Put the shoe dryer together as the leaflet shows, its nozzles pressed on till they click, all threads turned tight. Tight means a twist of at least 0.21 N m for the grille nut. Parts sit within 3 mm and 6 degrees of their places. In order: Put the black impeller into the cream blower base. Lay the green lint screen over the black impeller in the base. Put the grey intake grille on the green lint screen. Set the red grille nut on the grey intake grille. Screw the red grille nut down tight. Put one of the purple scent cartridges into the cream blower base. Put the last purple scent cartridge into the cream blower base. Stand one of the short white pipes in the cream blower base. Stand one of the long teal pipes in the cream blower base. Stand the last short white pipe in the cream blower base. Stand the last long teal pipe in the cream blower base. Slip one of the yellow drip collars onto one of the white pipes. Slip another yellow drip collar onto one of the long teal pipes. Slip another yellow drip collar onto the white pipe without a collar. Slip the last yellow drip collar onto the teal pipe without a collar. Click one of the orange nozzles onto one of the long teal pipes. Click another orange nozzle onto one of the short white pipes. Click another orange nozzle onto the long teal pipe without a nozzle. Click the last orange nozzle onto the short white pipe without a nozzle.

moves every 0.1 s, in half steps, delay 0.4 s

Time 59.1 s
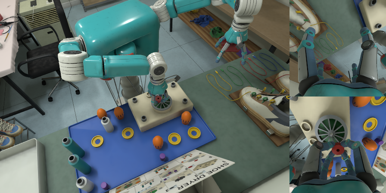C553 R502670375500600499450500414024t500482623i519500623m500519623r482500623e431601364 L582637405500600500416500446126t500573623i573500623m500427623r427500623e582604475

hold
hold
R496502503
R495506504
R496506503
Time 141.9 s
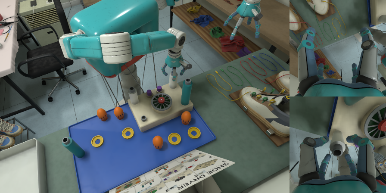C553 R522666410501600500400501508061t500462622i537500623m500537623r463500623e468590367 L596623425500600500428500431126t500573623i573500623m500427623r427500623e583597491

R416474441499500502500e412478453
R414488440e408486455
R413494442
R411500441
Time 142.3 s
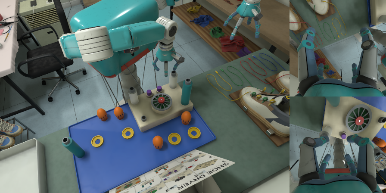C553 R510650401502600500400502508062t500462622i538500623m500538623r462500623e455580360 L596623425500600500428500431126t500573623i573500623m500427623r427500623e583597491

R412504439
R412506439
R411504441
R413504442e388516493
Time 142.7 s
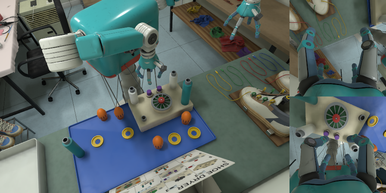C553 R491648388501600500400501508062t500462623i538500623m500538623r462500623e434577350 L596623425500600500428500431126t500573623i573500623m500427623r427500623e583597491

R414504440e388518501
R414502440e386524509
R412504439e388528519
R413506442
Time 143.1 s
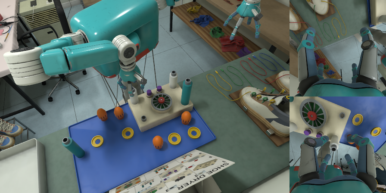C553 R472650374501600500400501508062t500462623i538500623m500538623r462500623e410580343 L596623425500600500428500431126t500573623i573500623m500427623r427500623e583597491

R414504440
R414504440
R414504440
R412504439
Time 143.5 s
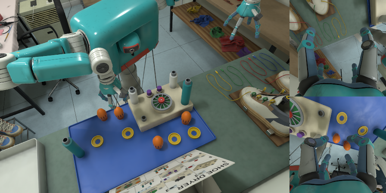C553 R450651358501600500400501508062t500462623i538500623m500538623r462500623e378587347 L596623425500600500428500431126t500573623i573500623m500427623r427500623e583597491

R414504440
R414506440
R414510440
R414512440e463518539
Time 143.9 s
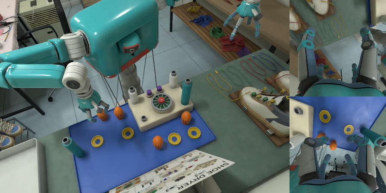C553 R433653346501600500400501508062t500462623i538500623m500538623r462500623e363593354 L596623425500600500428500431126t500573623i573500623m500427623r427500623e583597491

R423518445e473518529
R439524456
R459522471
R479510489
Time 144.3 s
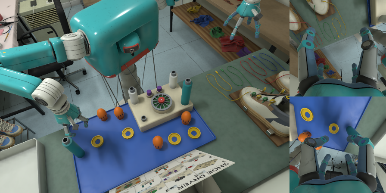C553 R412655331501600500400501508062t500462623i538500623m500538623r462500623e348598368 L596622425500600500428500431126t500573623i573500623m500427623r427500623e583596491

hold
hold
R502498501
R502510501t500505500i496500501m500496501r504500501
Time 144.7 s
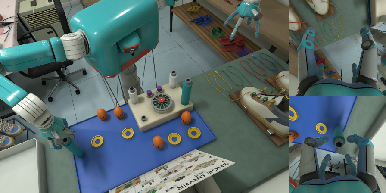C553 R403660324501600500400501508062t500462623i538500623m500538623r462500623e346600370 L596623425500600500428500431126t500573623i573500623m500427623r427500623e583596491

R500534500
R499554502t500506499i495500500m500495500r505500500
R499564502t500506500i494500500m500495500r505500500
R499562502t500505500i494500500m500494500r505500500
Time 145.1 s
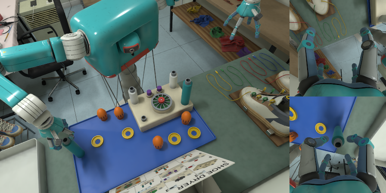C553 R403661324501600499400501508060t500463623i537500623m500537623r463500623e346600370 L596623425500600500428500431126t500573623i573500623m500427623r427500623e583596491

R499548502t500505500i495500500m500495500r505500500
R499530502t500505500i494500500m500494500r505500500
R499512502t500505500i494500500m500494500r505500500
Rt500505500i494500500m500495500r505500500
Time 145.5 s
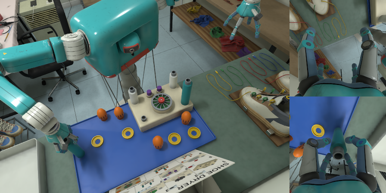C553 R403673324501600500400501508049t500470623i532500623m500532623r468500623e347599369 L596623425500600500428500431126t500573623i573500623m500427623r427500623e583596491

Rt500501500i497500500m500499500r505500500
Ri500500499r506500500
Rt500512495i482500492m500482492r516500493
R505486503t500524488i467500481m500466481r530500482
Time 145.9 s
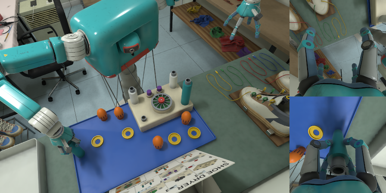C553 R403679324501600499400501508038t500475623i526500624m500526624r473500623e349599367 L596623425500600500428500431126t500573623i573500623m500427623r427500623e583596491

R522464510t500525487i465500479m500466480r532500480
R542448520t500523487r530500481
R565446530t500524486i465500478m500465479r532500480
R580452536t500527483i462500474m500462474r535500475
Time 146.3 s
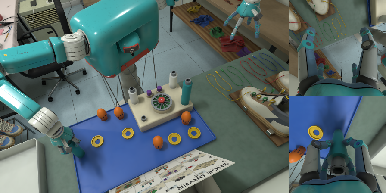C553 R403679324501600499400501508034t500477623i525500623m500525623r477500623e349599367 L596623425500600500428500431126t500573623i573500623m500427623r427500623e583596491

R588460538t500529481i459500470m500459470r538500471
R590466539t500530479i458500467m500458468r540500469
R590470539t500530480
R591472542500500500500i458500468r539500470e571476452
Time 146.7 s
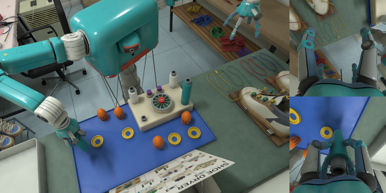C553 R414668329501600499400501508033t500478623i524500623m500524623r477500623e351598365 L596622425500600500428500431126t500573623i573500623m500427623r427500623e583596491

R591474542
R589476541
R590478539
R592478540
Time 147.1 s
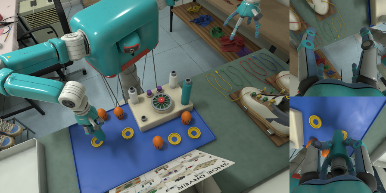C553 R437661339500600499400500508032t500478622i524500623m500524623r478500622e366593352 L596623425500600500428500431126t500573623i573500623m500427623r427500623e583596491

R594480541e603474478
R593484543e602472487
R591490542
R582498537
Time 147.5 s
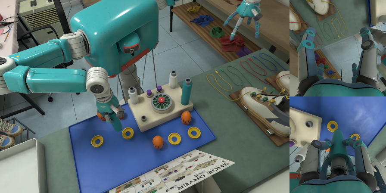C553 R455657347500600499400500508032t500478622i523500623m500524623r478500622e381589345 L596622425500600500428500431126t500573623i573500623m500427623r427500623e583596491

R562508529500502500500
R536512517
R514508508
R501502503
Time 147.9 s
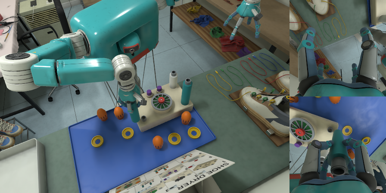C553 R475655356500600499400500508032t500478622i523500623m500524623r478500622e403584341 L596623425500600500428500431126t500573623i573500623m500427623r427500623e583597491

hold
hold
hold
R497500501
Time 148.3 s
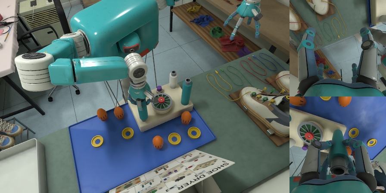C553 R483657359500600499400500509032t500478622i523500623m500524623r478500622e415584341 L596623425500600500428500431126t500573623i573500623m500427623r427500623e583597491

R496502500
R496504498m501458468
R498508499m501458468
R499512502m501458468
R498514504m501458468
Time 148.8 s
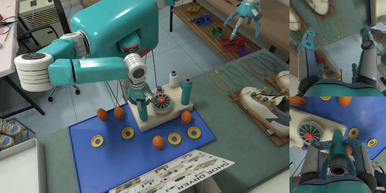C553 R482658359500600499400500509032t500478622i523500623m500524623r478500622e415585341 L596623425500600500428500431126t500573623i573500623m500427623r427500623e583597491

R499508502m502458468
Rm502458468
R499498502m502458468
Rm502458468r539501469
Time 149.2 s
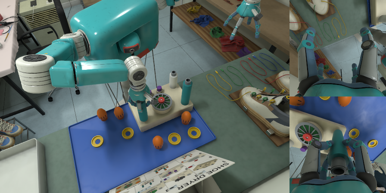C553 R482660359500600499400500509032t500478622i523500623m500524623r478500622e415586340 L596623425500600500428500431126t500573623i573500623m500427623r427500623e583597491

R497498501m502458468r539501469
R497508501m502458468r539501469
R499518502m502458468
R499514502m502458468
Rm502458468
Ri458501468m502458469r539501470
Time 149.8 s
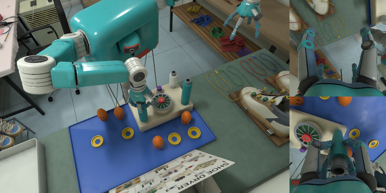C553 R482662359500600499400500509032t500478622i523500623m500524623r478500622e415586340 L596623425500600500428500431126t500573623i573500623m500427623r427500623e583597491

Ri458501468m502458469r539501470
Rt500523487i465501479m502465479r532501480
R497500501t500509496i487500495m501487495r512500495
R497498501t500499500i501500500m500501500r499500500
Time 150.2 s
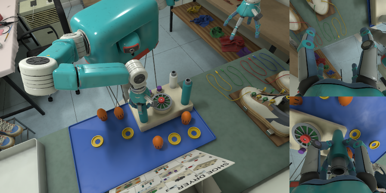C553 R482664359500600499400500509033t500478622i524500623m500524623r477500622e416588340 L596623425500600500428500431126t500573623i573500623m500427623r427500623e583597491

Rt500498500i502500500m500502500r498500500
Rt500497500i503500500m500503500r498500500
Rt500497500i503500500m500503500r497500500
R499494502t500495500i504500500m500504500r495500500
R499476502m500503500
R499454502
R500436500t500498500e487472511
R500428500e488468514
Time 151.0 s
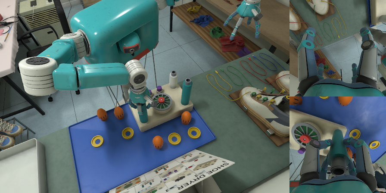C553 R482664359500600499400500509041t500474623i528500623m500528623r473500623e416588340 L596623425500600500428500431126t500573623i573500623m500427623r427500623e583597491

R499436502e489474512
R499452502
R499474502
R499490502
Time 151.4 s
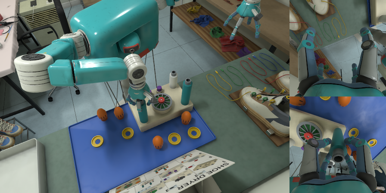C553 R482654359500600499400500509047t500470623i530500623m500531623r470500623e413582342 L596622425500600500428500431126t500573623i573500623m500427623r427500623e583596491

hold
hold
R505476496t500491500i509500500m500509500r491500500
R517456489500502500500t500485500i515500500m500515500r485500500
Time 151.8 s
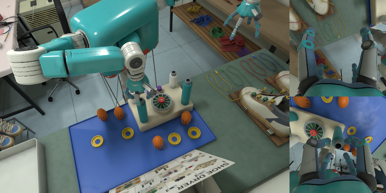C553 R482646359500600499400500509048t500469623i530500623m500531623r470500623e412580343 L596623425500600500428500431126t500573623i573500623m500427623r427500623e583597491

R537464477500508500500i514500500
R556482467500512500500r491500500
R570504458498514499500
R575524454498516499500
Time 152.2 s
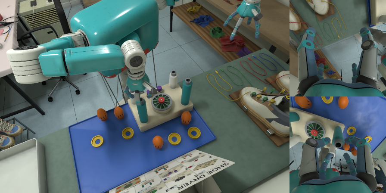C553 R484641358500600500400500510062t500462623i537500623m500537623r463500623e413579344 L596622425500600500428500431126t500573623i573500623m500427623r427500623e583597491

R571542456500516500500e571526504
R564554461499514497500
R555568468499512497500
R544580473498510499500
